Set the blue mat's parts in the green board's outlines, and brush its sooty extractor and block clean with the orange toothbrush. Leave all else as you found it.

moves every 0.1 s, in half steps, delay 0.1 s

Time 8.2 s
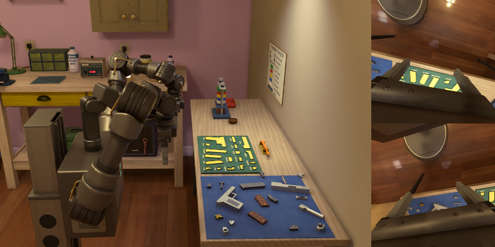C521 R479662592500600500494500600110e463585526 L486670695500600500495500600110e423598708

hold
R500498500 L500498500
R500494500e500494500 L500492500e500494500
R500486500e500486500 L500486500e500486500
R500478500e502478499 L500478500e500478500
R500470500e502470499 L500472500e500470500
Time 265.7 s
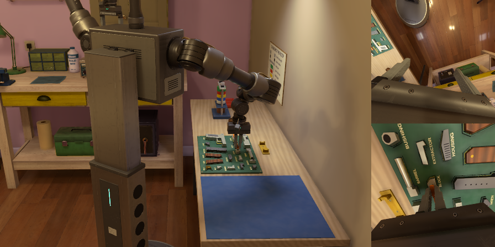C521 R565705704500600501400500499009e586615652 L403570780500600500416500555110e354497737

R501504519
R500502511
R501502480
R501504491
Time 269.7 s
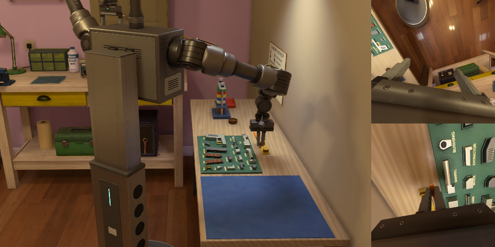C521 R597700697500600500400500499009e594603644 L403570780500600500416500555110e354497738

R542534477e500506496
R522532489500500500500
R507526497
R500520500
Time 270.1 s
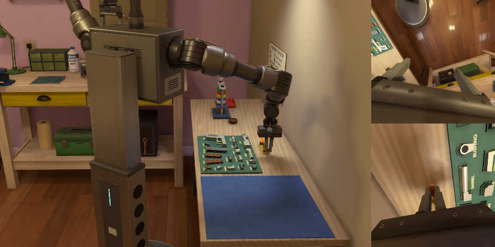C521 R601706694500600500400500500009e594604643 L403570780500600500416500555110e354497738

R498516501
R500510500
R500506500
hold
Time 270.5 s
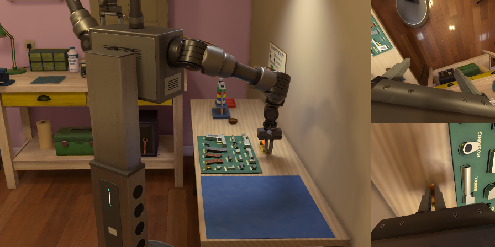C521 R601708694500600500400500500009e593606644 L403570780500600500416500555110e354497738

hold
hold
R500500500500500500521
hold
hold
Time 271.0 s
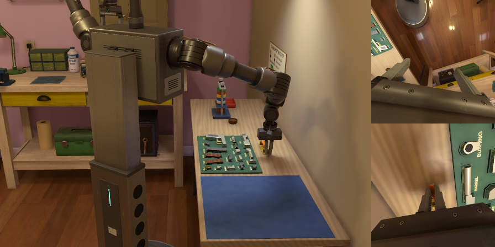C521 R601708694500600501400500500018e593606643 L403570780500600500416500555110e354497738

hold
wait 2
R498498501
R500488500
R500472500
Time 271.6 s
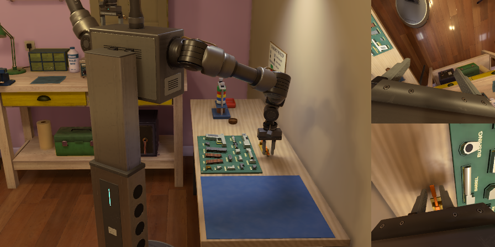C521 R601708694500600500400500500030e593605643 L403570780500600500416500555110e354497738

R500446500
R496424500
R490404502498500501500
R480398504
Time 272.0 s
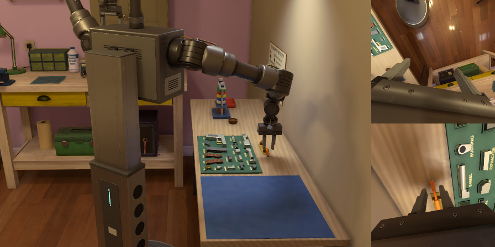C521 R600695694500600500400500500030e596599640 L403570780500600500416500555110e354497738

R467410509e516444502
R455436511e513444510
R443464514e506458521
R438486516e499484524
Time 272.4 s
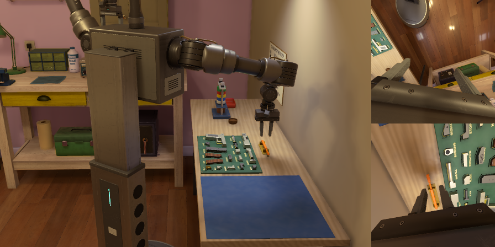C521 R594682696501600500400501500030e599589641 L403570780500600500416500555110e355498737

R443498514e497490525
R456500509e498488522
R474500506e500486515
R488500503e500496504
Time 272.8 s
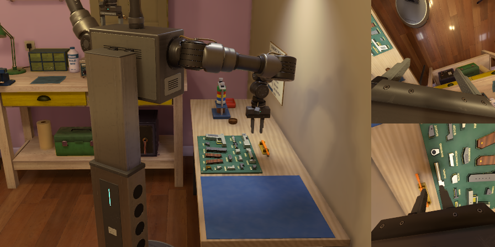C521 R584681698500600500400500500030e598587645 L403570780500600500416500555110e355498737

hold
hold
R500500500
hold
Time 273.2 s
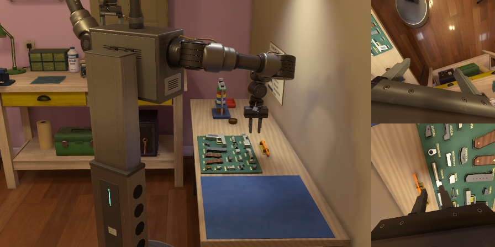C521 R584681698500600500400500500030e598587646 L403570780500600500416500555110e354497738

hold
hold
hold
hold
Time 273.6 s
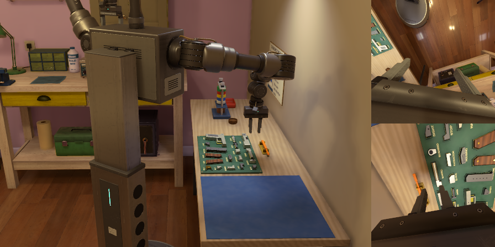C521 R584681699500600500400500500030e598587646 L403570780500600500416500555110e354497738

hold
hold
hold
hold
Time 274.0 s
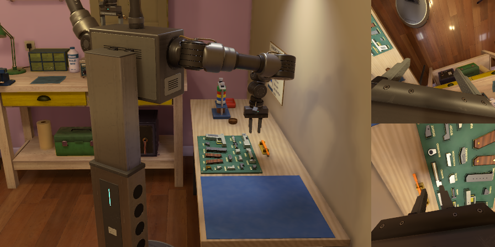C521 R584681699500600500400500500030e598587646 L403570780500600500416500555110e354497738

done
